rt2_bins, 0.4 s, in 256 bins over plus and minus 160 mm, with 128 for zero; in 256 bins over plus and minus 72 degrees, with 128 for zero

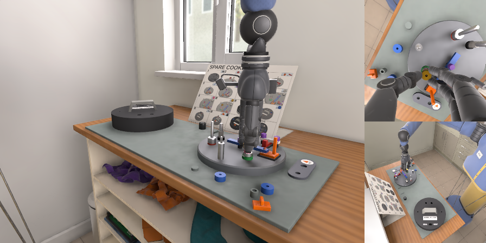R 745 -307 78, 2 2 -100, 68 73 3, 13, tips 0 -19 177, 15 17 178, -15 16 178. Base. Camera 362 -701 278, 43 86 -27, 89 -45 -1

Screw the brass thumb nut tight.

0 128 129 128 128 128 56 255 128 128 128 128 128 128 128 128 128 128 128 128
